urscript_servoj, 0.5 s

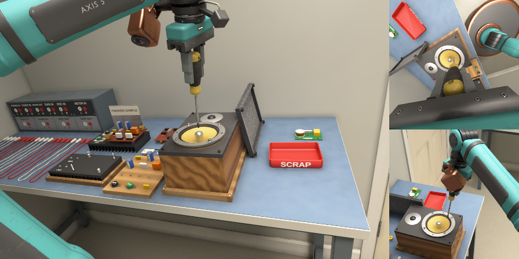R joints 43 -23 100 12 102 -114, 334 -192 336, 14 13 -98, -95 29 -10, 32. Camera -232 -413 476, 84 36 -42, 33 -93 -15
servoj([0.7455, -0.4091, 1.7429, 0.2017, 1.7882, -1.9877])
rq_move(180)

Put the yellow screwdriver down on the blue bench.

servoj([1.1272, -0.3507, 1.7891, 0.5361, 1.7127, -1.2870])
rq_move(203)
